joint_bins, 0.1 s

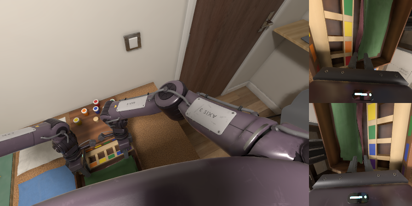R joints 65 -17 -123 45 -65 27 56, 323 88 51, -48 4 -87, 86 19 -47, 20. L joints 64 50 -114 87 -64 6 49, 283 277 51, -45 -10 -88, -86 -19 47, 20. Torso joints 881. Base. Camera 124 -13 799, 53 -13 -84, -23 -97 0

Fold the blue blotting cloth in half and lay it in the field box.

133 132 132 137 127 124 129 47 132 130 129 133 124 127 129 47 128 128 128 128
